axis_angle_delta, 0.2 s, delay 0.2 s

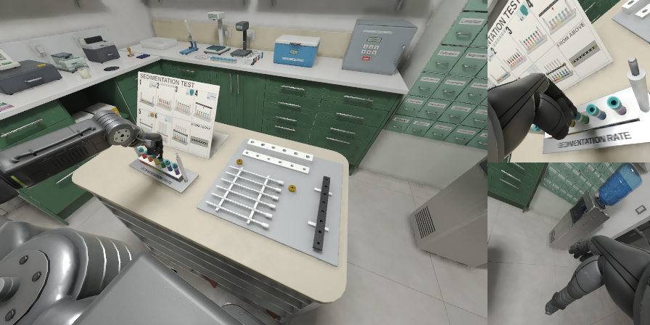R 415 -340 1116, 0 0 -100, 88 -48 0, 81, tips 13 -10 103, 18 89 104, 3 90 105, -11 90 102, -24 88 86. L 387 535 967, 0 0 -100, -94 -33 0, 0, tips 18 -37 68, 15 -40 104, 5 -37 62, -8 -34 56, -18 -32 50. Base. Head 29 45. Camera 122 40 1397, 62 35 -70, 49 -87 0

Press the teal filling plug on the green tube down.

right position: 0.0 0.1 0.0; middle: 0.0 0.0 0.0
left position: 0.0 1.3 -2.0; rotation: -0.01 0.01 -1.00 5.4; thumb: 0.0 0.0 0.0; index: 0.0 0.0 0.0; middle: 0.0 0.0 0.0; ring: 0.0 0.0 0.0; little: 0.0 0.0 0.0
base: 0.0 0.0 0.0
head: -0.1 0.0
